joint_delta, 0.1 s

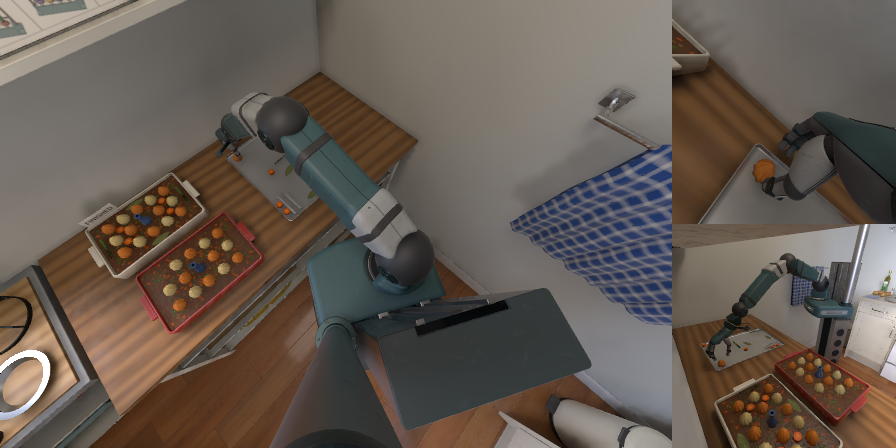R joints -32 64 67 8 1, 679 405 61, 5 5 -100, 86 51 6, 46, tips 15 16 125, 21 77 126, 4 77 125. Torso joints 644. Base. Camera -6 159 790, 35 -9 -93, -25 -97 0

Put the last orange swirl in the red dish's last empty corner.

R500525489485500501i500499500m501500500 B500500500
